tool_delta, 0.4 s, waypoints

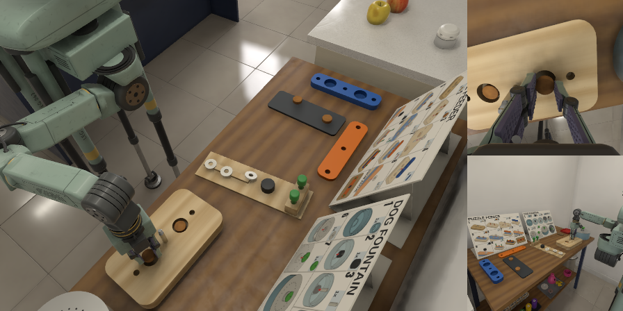R -260 770 317, 0 100 0, -78 0 -62, 27. Base. Camera 1689, -6 80 60, 100 8 0

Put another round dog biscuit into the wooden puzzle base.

R500500513501501499510 B500500500
